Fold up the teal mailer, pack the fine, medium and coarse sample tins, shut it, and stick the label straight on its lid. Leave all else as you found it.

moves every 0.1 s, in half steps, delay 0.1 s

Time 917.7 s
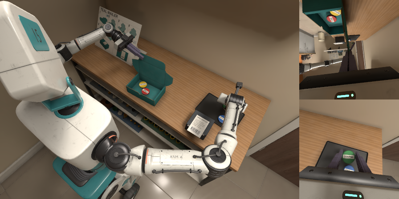C557 R612705381532582548584499446052e559640280 L494670438578535449553504585002e380655430

R395494511e499490482
R395492513e497484488
R393492513
R393494513
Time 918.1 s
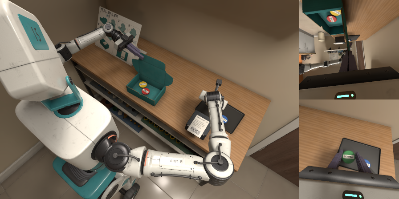C557 R589703383532582548584499446052e559638277 L494670438578535449553504585002e380655430

R395492513
R395494513
R395494513
R395494517
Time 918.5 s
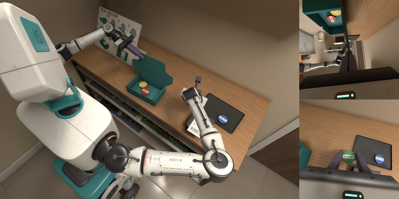C557 R565702386531582548584499446052e559636281 L494670438578535449553504585002e380655430

R397494521e498482558
R400496531
R405498543
R412504556
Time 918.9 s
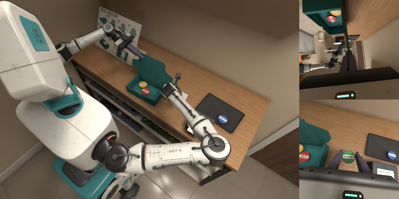C557 R542700392531582548584499446052e558634297 L494670438578535449553504585002e380655430

R418504566e473490602
R421504570
R423504571
R423504573
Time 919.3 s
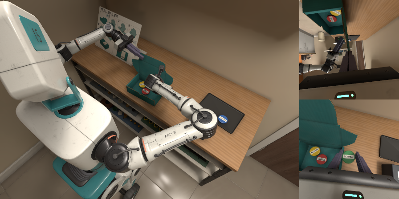C557 R524701406531582548584499446052e550633321 L494670438578535449553504585002e380655430

R429504569e448502584
R455502541
hold
hold
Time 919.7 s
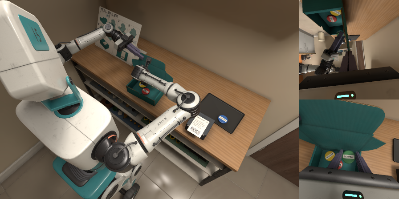C557 R512702418531582548584499446052e542633332 L494670438579535449553504585002e380655430

hold
R500500500
hold
R500520500
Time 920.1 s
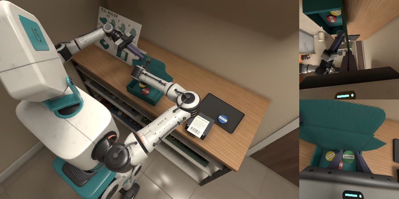C557 R512702418531582548584500446052e543633332 L494670438578535449553504585002e379655430

R502554502
R502572502
R500568500e497532508
R500552498
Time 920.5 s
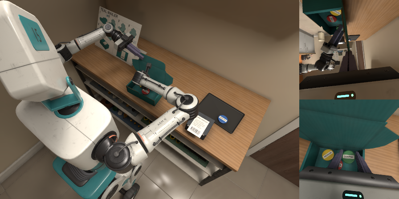C557 R512715418531582548584500446052e542640334 L494670438578535449553504585002e379654430

R500536498
R500524500 L500500498504500498500
R500518500 L500502498510500493500
R500512500 L498502496515500491500
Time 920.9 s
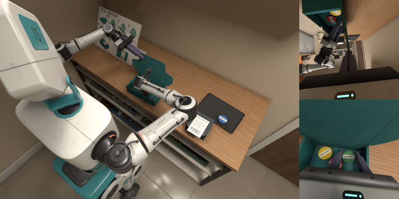C557 R512721418531582549584500446052e542644334 L494670438579535450553500585002e378655430

L498504496517500489500
L498504498521500487500
L498506496527500482500
L498506496531500480500
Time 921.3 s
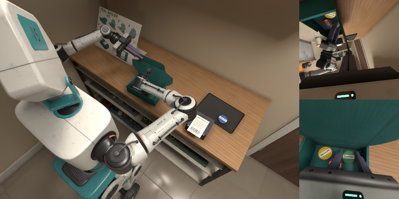C557 R512721418531581549584500446052e542644334 L493670436583534456552480583002e373657429

L498508496533500480500
L498508496533500480500
L498508496535500478500
L498510496535500478500e467514490
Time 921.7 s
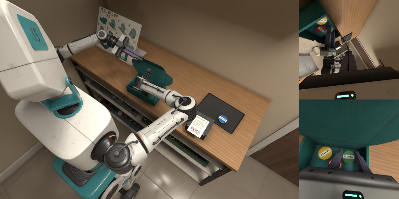C557 R512721418531581549584500446052e542644334 L492671435588531464547453575002e366661427

L498510498535500478500
L498510498533500480500
L498512498533500480500
L500512498533500480500
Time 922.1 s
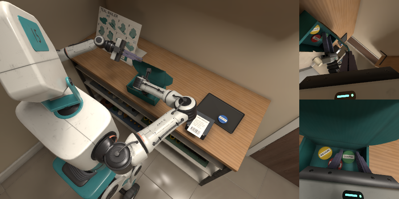C557 R512721418531581549584500446052e542644334 L491672433593525471537429559002e360664425

L500512500533500480500
L500512500533500480500
L500514500535500480500
L500514500535500480500
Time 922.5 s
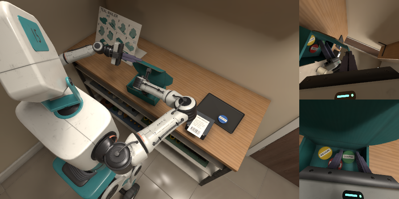C557 R512721418531581549584500446052e542644334 L491674432596516476524411539002e357671421

L500514500533500480500
L500514500533500480500
L502514500533500480500
L502514502531500480500
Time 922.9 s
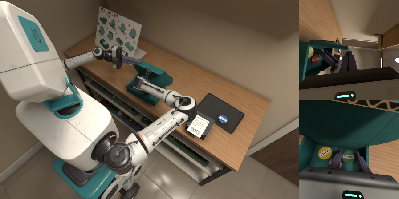C557 R512721418531581549584500446052e542644334 L490676432598506479509401515002e356680416

L502514502531500480500
L502514502533498480500e510540475
L502514504533498480500
L504512506533498480500
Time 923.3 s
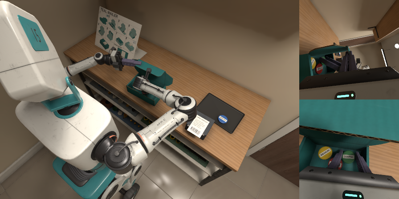C557 R512721418531581549584500446052e542644334 L490678432598495479493401490002e359690411

R500512498 L504512506533498480500
L504510504525498484500
hold
hold
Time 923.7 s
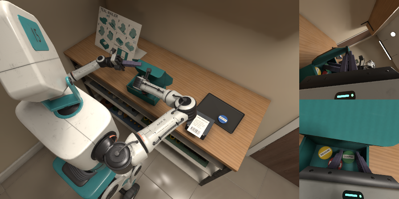C557 R512721418531581549584500446052e542644334 L491679432597488477482405473002e363696407

hold
L502500502487498509500
L502498502475498516510
L502496502471498518500
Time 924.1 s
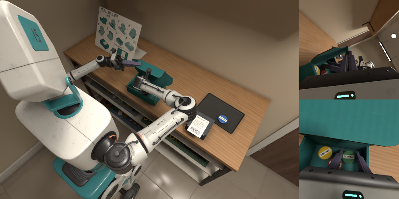C557 R512721418531581549584500446052e542644334 L490678432597492478488402482002e361693409

L502496502469498520522
L502492502471498518500
L500490502475498516512e486456525
R500508498 L500486502485500511500
